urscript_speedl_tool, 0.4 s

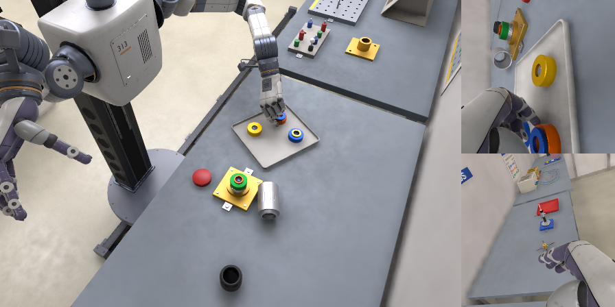R -269 431 263, 66 57 -49, -64 7 -77, 96, tips 15 -12 123, 21 106 124, 4 106 125, -13 107 122, -28 104 102. L 160 822 763, 51 84 -20, 36 0 93, 33, tips 15 -13 125, 15 -79 126, 6 -43 74, -10 -40 66, -21 -39 60. Base. Camera 842, 0 80 60, 100 0 0

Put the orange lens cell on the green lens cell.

speedl(in_tool([0.000, 0.000, 0.000, 0.00, 0.00, 0.00]), a=5) # right
rq_move(0) # right
set_thumb([0.000, 0.000, 0.000]) # right
set_index([0.000, 0.000, 0.000]) # right
set_middle([0.000, 0.000, 0.000]) # right
set_ring([0.000, 0.000, 0.000]) # right
set_little([0.000, 0.000, 0.000]) # right
speedl(in_tool([0.000, 0.000, 0.000, 0.00, 0.00, 0.00]), a=5) # left
rq_move(217) # left
set_thumb([0.000, -0.010, 0.000]) # left
set_index([0.000, 0.016, 0.000]) # left
set_middle([0.000, 0.000, 0.000]) # left
set_ring([0.000, 0.000, 0.000]) # left
set_little([0.000, 0.000, 0.000]) # left
set_base([0.000, 0.000, 0.000])
